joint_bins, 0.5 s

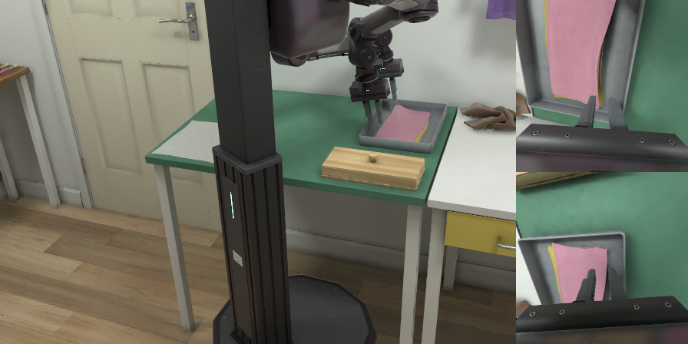R joints 68 -14 -115 61 -71 -18 137, 405 68 65, 12 -17 -98, -52 83 -21, 20. L joints 19 -5 7 68 -21 -80 47, 565 167 66, 11 -17 -98, -52 83 -20, 20. Torso joints 849. Base. Camera -813 -1174 862, 46 74 -49, 83 -56 -7

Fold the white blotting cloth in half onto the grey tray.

138 148 140 154 136 140 126 138 134 135 109 133 137 104 137 139 129 128 128 128
